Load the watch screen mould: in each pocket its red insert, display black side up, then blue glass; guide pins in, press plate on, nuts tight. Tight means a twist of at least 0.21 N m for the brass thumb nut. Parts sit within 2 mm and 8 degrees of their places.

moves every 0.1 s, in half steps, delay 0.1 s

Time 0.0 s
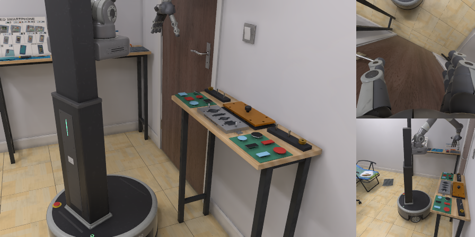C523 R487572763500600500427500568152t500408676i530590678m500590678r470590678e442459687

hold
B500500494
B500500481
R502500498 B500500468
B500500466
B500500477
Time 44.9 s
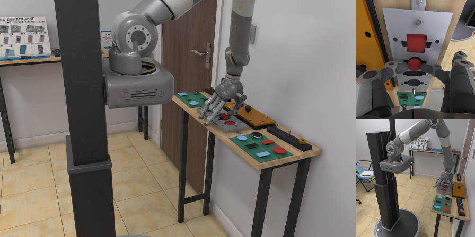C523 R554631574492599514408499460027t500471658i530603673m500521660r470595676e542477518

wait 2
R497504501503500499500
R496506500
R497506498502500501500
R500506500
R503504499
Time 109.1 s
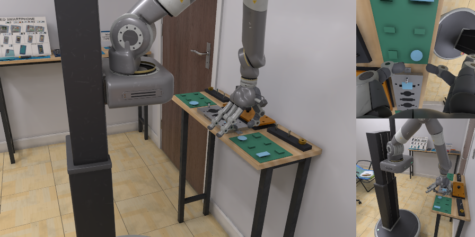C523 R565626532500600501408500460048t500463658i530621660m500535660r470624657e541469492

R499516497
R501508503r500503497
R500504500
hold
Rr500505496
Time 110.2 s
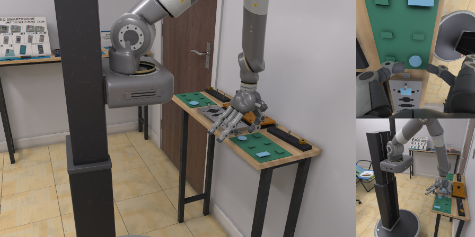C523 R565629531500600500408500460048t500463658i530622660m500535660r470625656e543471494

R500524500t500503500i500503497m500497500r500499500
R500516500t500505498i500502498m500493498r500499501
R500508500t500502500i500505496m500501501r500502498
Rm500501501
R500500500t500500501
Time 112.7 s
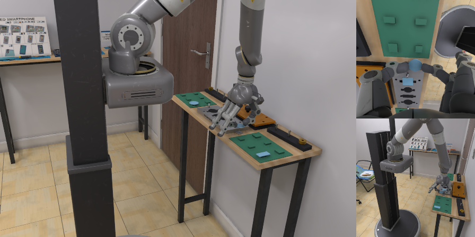C523 R563624541499600503408500460028t500473658i530603673m500523660r470606671e541469496

R475502599511500504500e510518538
R475502599511500504500e512524535
R476512590510500506500e517530535
R481522577509500505500
R487526546
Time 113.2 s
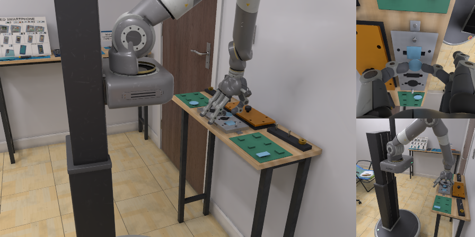C523 R556625568493599512408499460028t500473658i530600675m500523660r470606671e545475506

R493524517
R499516502503500499500
R501508498
R500502500
hold
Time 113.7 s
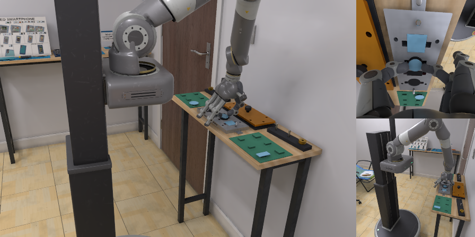C523 R554630574492599515408499460028t500473658i530600675m500523660r470606671e547480511

R500500500
hold
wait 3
R500506500
R500510500
R500508500
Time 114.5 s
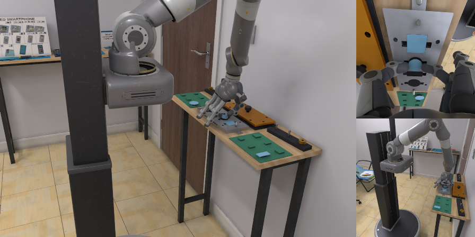C523 R554631574492599515408499460028t500473658i530600675m500523660r470606671e547480511

R500506500
R499504497
hold
R502500497
R502500497
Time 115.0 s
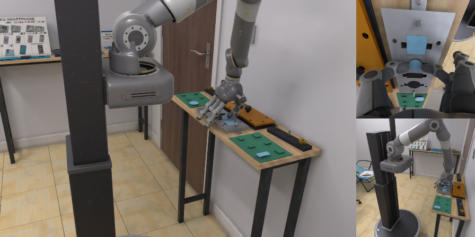C523 R554633574493599515408499460028t500473658i530600675m500523660r470606671e548481512

hold
hold
R502498497t500503499m500496499r500501499
Rt500500499m500499500r500501500
R502496497t500498500m500502500
R499492497t500497500m500503500r500502499
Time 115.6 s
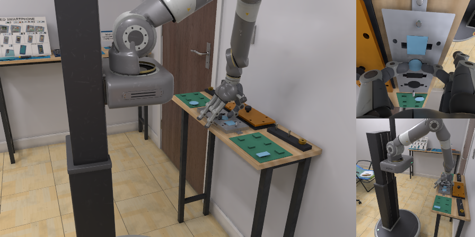C523 R554632574493599515408499460028t500473658i530600675m500524661r470605672e548481511

R499478497t500495500i500502499m500505500r500502499
R503464490t500491501i500513492m500510500r500510493
R513462461498500499500t500492500i500514491r500510493
R522472430496500500500t500495500i500513491r500507495
R528486412494500499500i500512491r500510492
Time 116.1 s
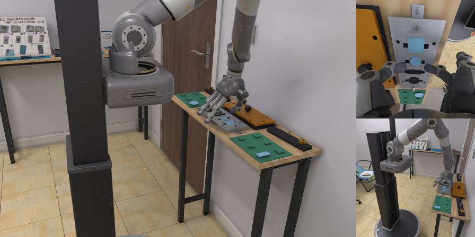C523 R555626570493599514408499460043t500465659i530609669m500532661r470612667e545476506

R530496404495500497500i500511491r500509492
R530500404495500497500i500509493r500505495
R530500404492500498500i500505495r500505496
R531500402492500498500
R530500404495500497500i500501499r500505496
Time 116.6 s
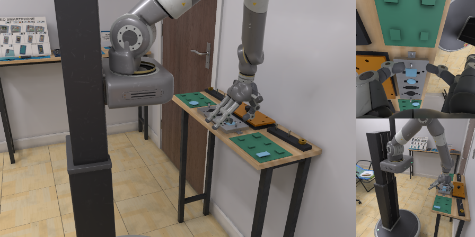C523 R564624544495599509408499460048t500463658i530623658m500535661r470619662e543471491

R530500404495500497500r500505496
R530500404493500496500
R532500405493500496500
R532502405493502496500
R529508410495502497500
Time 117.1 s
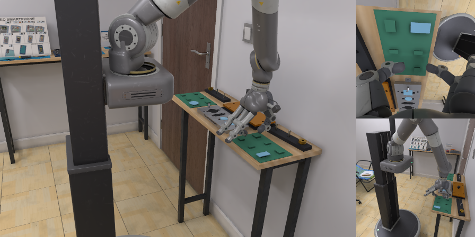C523 R572624517498600504408500460048t500463658i530624657m500535661r470623658e540470477

R523514423494500499500
R514520455
R507522483
R500516496
R500508500
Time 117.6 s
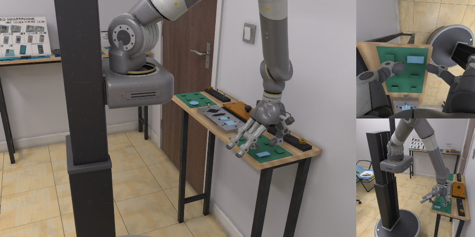C523 R577628500499600500408500460048t500463658i530624657m500535661r470623658e541473469

hold
hold
hold
hold
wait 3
R499512502
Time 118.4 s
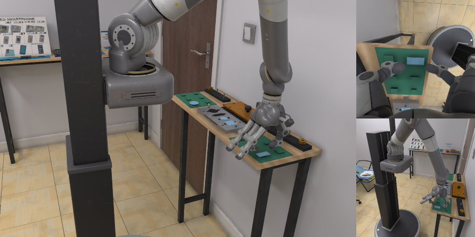C523 R577629500500600500408500460048t500463658i530624657m500535661r470623658e541473470

R499524502501500498500
R499526502
R499518502
hold
R500502500
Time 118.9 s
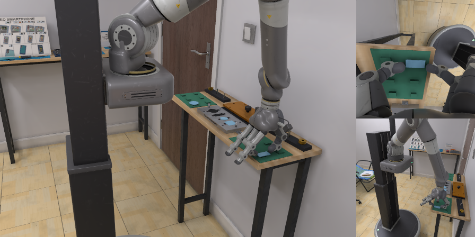C523 R577634500500600500408500460048t500463658i530624657m500535661r470623658e544476472

hold
hold
Rt500504500m500496500
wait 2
Rt500504500m500494500
Rt500503499m500498499r500501499
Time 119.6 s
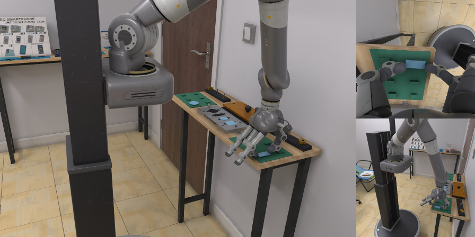C523 R577634500500600500408501460042t500466658i530624657m500531661r470623658e544476472

Rt500504499i500496503m500495498r500499500
R500498500i500493506r500497503
R500492500t500505499i500493506m500494498r500495504
R500482500t500505498i500492506r500495504
R497468505t500506498i500492506m500493497r500494505
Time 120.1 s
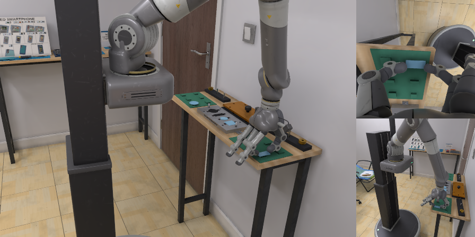C523 R577634501500600500408500460039t500468658i530619662m500530660r470619662e544476472

R494458515i500492506m500492497r500492506
R486462545502500501500i500492505
R476472574505500503500i500492505
R470486591506500506500i500492505r500499501
R468496595507500504500i500492505
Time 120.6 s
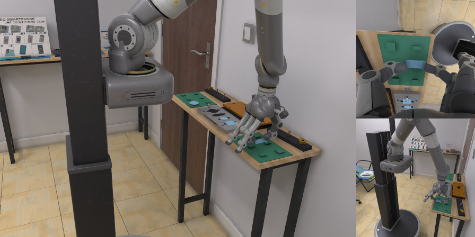C523 R574624510500600502408501460038t500468659i530607670m500530660r470608670e539469474

R468502595507500504500
R470500596507498504500
R470500596507498504500
R468500595507500504500
R468500595508500502500
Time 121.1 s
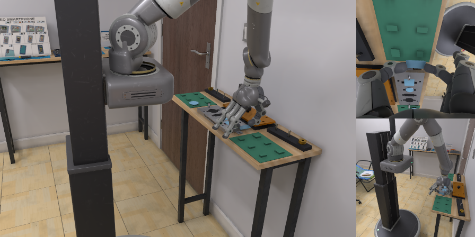C523 R565624537496600508408499460038t500468659i530599675m500530660r470608670e543471486

R468500595508500502500
R468500595507500504500e506510554
R468500595507500504500e505512556
R467500597508500502500e505516551
R469502593508500502500e506518550
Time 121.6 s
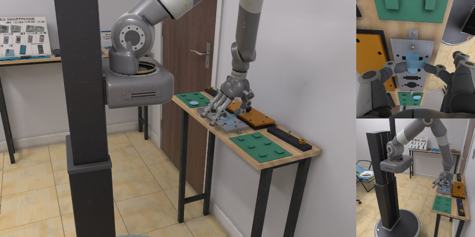C523 R556624564493599514408499460038t500468659i530599675m500530660r470608670e545474501

R473512583505500503500
R477524572505500503500
R484526544
R493522517
R498514503
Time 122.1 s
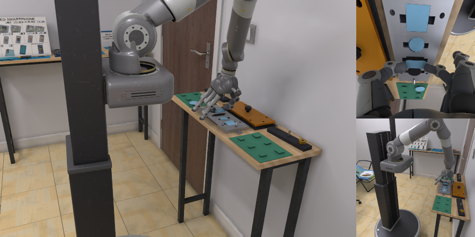C523 R549628585490598518408498460038t500468659i530599675m500530660r470608670e547481515

R500508500
hold
hold
hold
R500500500
hold
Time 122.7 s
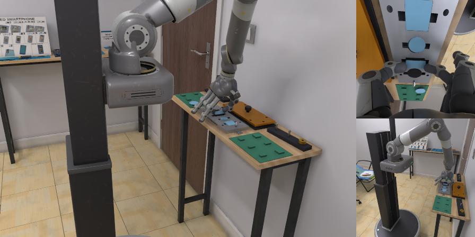C523 R549631585491598519408499460038t500468659i530599675m500530660r470608670e547482516

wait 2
R501504498
R501508498
R500510500
R500506500
R502502501
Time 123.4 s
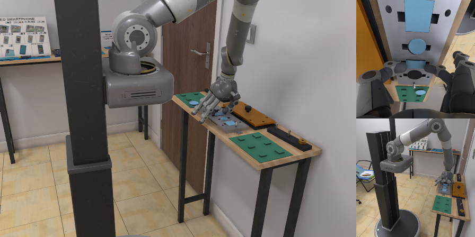C523 R549632585491598519408499460038t500468659i530599675m500530660r470608670e548483517

R504502500
R504500498
R500500496
hold
R501500498
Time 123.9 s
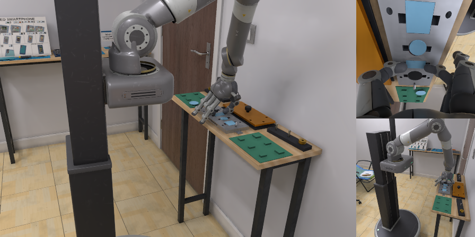C523 R550632585491598519408499460038t500468659i530599675m500530660r470608670e548483516

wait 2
R501498498t500504498m500494498r500499500
Rt500502499m500498499r500499500
R501496498t500499500m500501500r500501500
R501494498t500498500m500502500
R499478497t500496500m500504500r500500501
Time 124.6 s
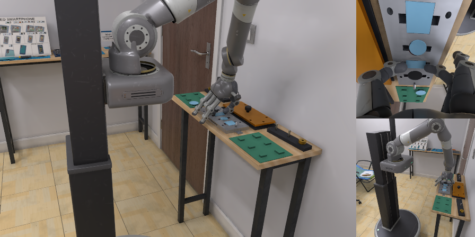C523 R550632584491598519408499460039t500468658i530599675m500530660r470607670e548483516

R502462492498500499500t500495500i500506497m500504500r500504498
R518462473490500494500i500514491r500509493
R531474453480500491500i500514491r500511491
R534498448476500489500i500513491r500512491
R532518452476500489500i500513490r500509493
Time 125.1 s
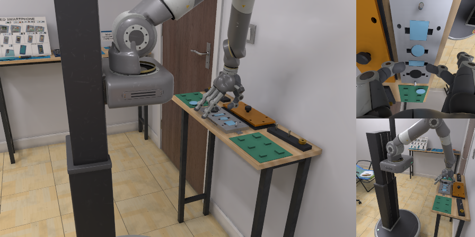C523 R554625578495599511408499460047t500464658i530610669m500534661r470615665e543476514

R521526468483500493500i500511491
R507524488
R502518497r500501499
R500510500t500500499
hold
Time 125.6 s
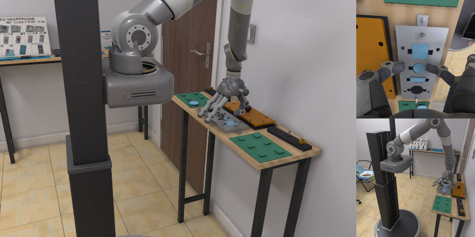C523 R558630571500600500408500460048t500463658i530624658m500534661r470624658e542477520

hold
hold
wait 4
R500506500
R502512501
R502512504
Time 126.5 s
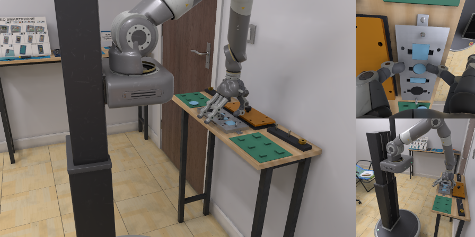C523 R558631571500600500408500460048t500463658i530624657m500534661r470624657e543478521

R503506506
R503500506
R503496506
R500484507
R492472509
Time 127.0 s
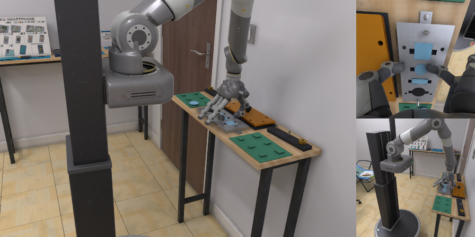C523 R559632573500600500408500460048t500463658i530624657m500534661r470624657e543480522

R474472524
R462480538
R467490534
R479496520
R491496508
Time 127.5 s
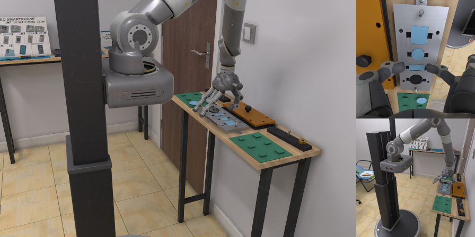C523 R553626580500600500408500460048t500463658i530624657m500534661r470624657e539476525

R497498505
R498500503
hold
hold
hold
hold
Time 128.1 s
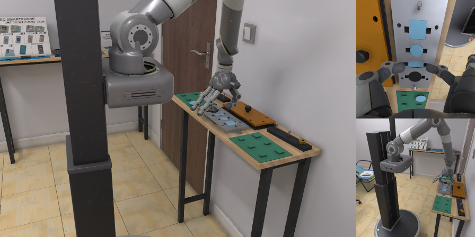C523 R551626581500600500408500460048t500463658i530624657m500534661r470624657e539476526

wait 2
R510492499
R521488500
R527504502
R530526501
R519528499
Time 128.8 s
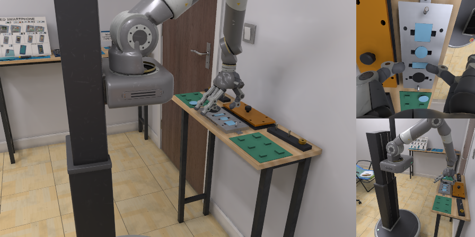C523 R556626581500600500408500460048t500463658i530624657m500534661r470624657e540477525

R506516501
R500508500
R500506500
R500504500
R500502500
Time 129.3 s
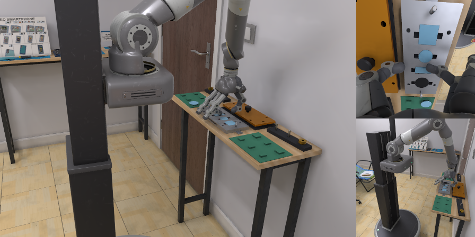C523 R558630581500600500408500460048t500463658i530624657m500534661r470624657e542481526

hold
hold
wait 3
R500506500
R500512500
R498510503
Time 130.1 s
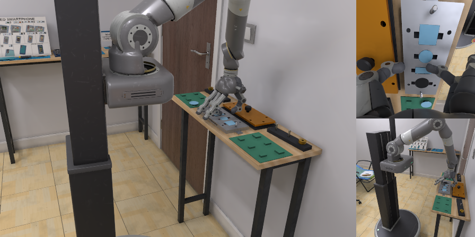C523 R558631581500600500408500460048t500463658i530624657m500534661r470624657e542481526

R496504507
R496500507
R496496507
R492482509
R488470514
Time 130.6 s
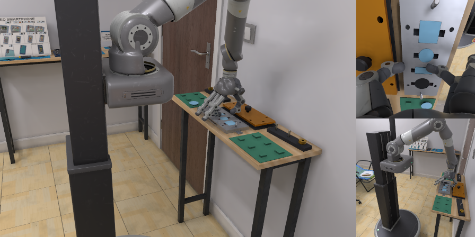C523 R557632583500600500408500460048t500463658i530624657m500534661r470624657e542482528

R470474524
R454482536
R460490533
R476494518
R490498506
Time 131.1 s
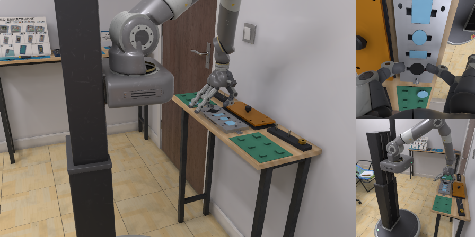C523 R549626590500600500408500460048t500463658i530624657m500534661r470624657e538478532

R495498504
hold
R499500502
hold
hold
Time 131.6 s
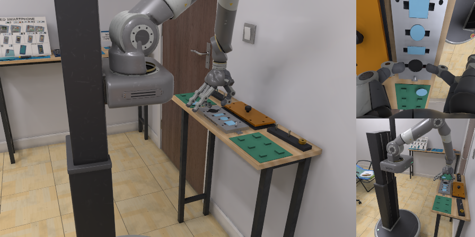C523 R547626591500600500408500460048t500463658i530624657m500534661r470624657e537478533

hold
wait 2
R489492515
R477486533
R459488555
R446496573
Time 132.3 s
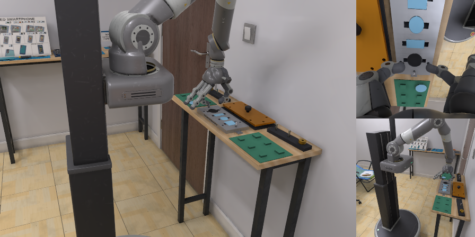C523 R543624596500600500408500460048t500463658i530624657m500534661r470624657e536478534

R439500585
R438502587
R441506582
R450512570
R470518545
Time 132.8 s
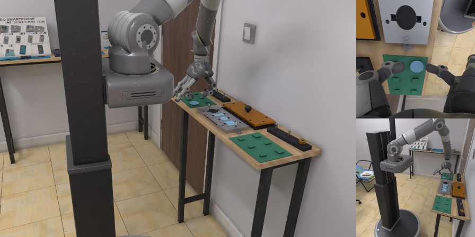C523 R527625619500600499408500460048t500463658i530624657m500534661r470624657e528483550

R487522518
R496516502
R501508498
hold
hold
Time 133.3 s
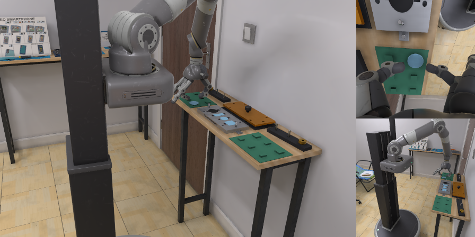C523 R524629623500600500408500460048t500463658i530624657m500534661r470624657e526488555

hold
R500500500
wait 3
R501512498
R499524497
R498526499
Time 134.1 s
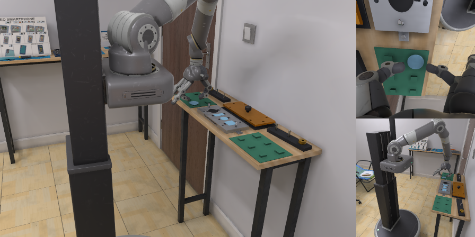C523 R524631623500600500408500460048t500463658i530624657m500534661r470624657e526489555

R499518502
hold
hold
hold
Rt500504500m500495499
hold
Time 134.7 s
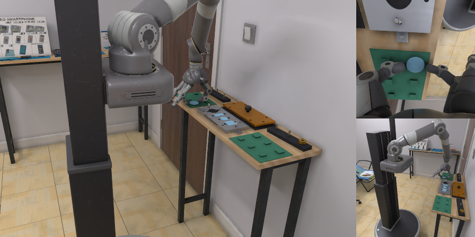C523 R524634623500600500408500460048t500463658i530624657m500534661r470624657e526491557

hold
Rt500505500m500495500
Rt500506500m500495500
Rt500502500i500499501m500498500r500499501
Rt500503499i500495505m500495498r500495504
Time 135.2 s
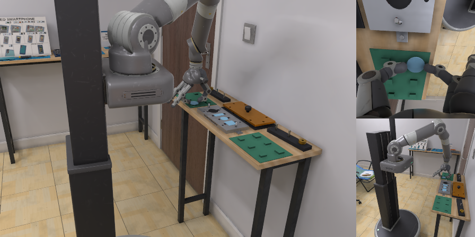C523 R524634623500600500408500460037t500469658i530624657m500529661r470624657e526491557

Rt500504498i500493506m500492496r500493506
R501496498i500492506r500493506
R501488498t500505498i500492506m500491496r500492506
R502474497i500492506r500492506
R505458491i500492505r500492506
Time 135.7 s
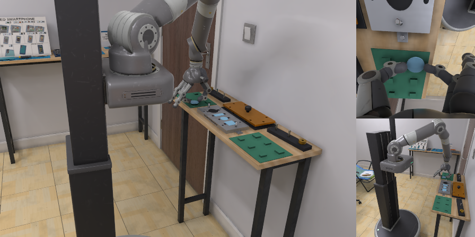C523 R524632623500600500408500460037t500468658i530615665m500529660r470615665e526491556

R521456471503500502500i500492505r500492505
R543468442507500504500i500492505m500492497r500492505
R558482423510500506500i500492505
R562494416510500506500i500492505r500493504
R561506418510500506500
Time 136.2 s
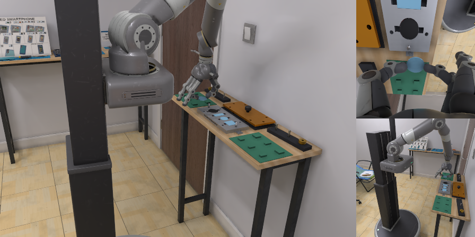C523 R534624609497600506408500460037t500468658i530603673m500529660r470605672e532481543

R555518428508500507500
R539526449506500506500i500499500r500497501
R516528477
R502522497r500497501
R501512503i500498501r500496501
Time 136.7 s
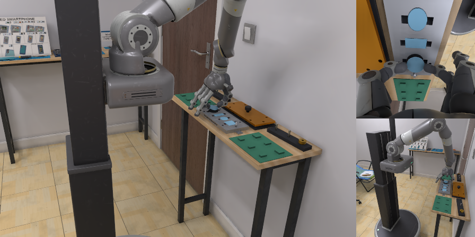C523 R544629596493599512408498460037t500468658i530598675m500529660r470598675e542482528

R502504501
R500502500
hold
hold
hold
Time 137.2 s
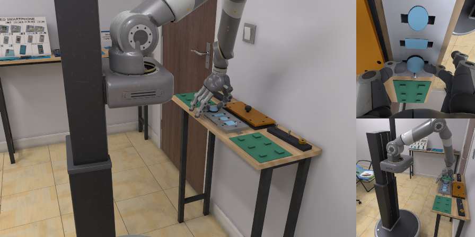C523 R544631596493599512408498460037t500468658i530596676m500529660r470594676e543483529

hold
hold
hold
R500504500501500498500
R500508500
R500508500
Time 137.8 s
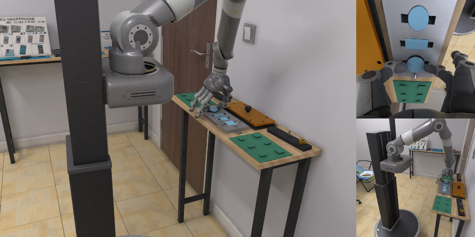C523 R544631596494599512408499460037t500468658i530596676m500529660r470594676e542483529

R502506501
R501502498
R500500496
R502500497
R502500497
